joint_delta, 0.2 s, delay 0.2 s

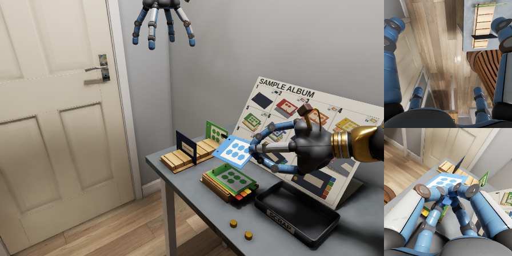R joints 38 49 -91 82 120 -63 28, 585 110 162, -33 88 -35, 90 18 -40, 1, tips 0 -10 178, 10 0 177, -1 11 178, -11 1 177. L joints 82 87 -81 101 89 -99 149, 589 582 392, -1 0 -100, 64 -77 0, 195, tips 0 110 179, 110 0 179, 0 -110 179, -110 0 179. Torso joints 452. Base. Camera 122 -224 496, 53 72 -45, 80 -60 0

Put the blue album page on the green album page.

R477488496388576431548499t500521485i472501480m500470477r529497479 L500499499500499500500500 T501 B500500500
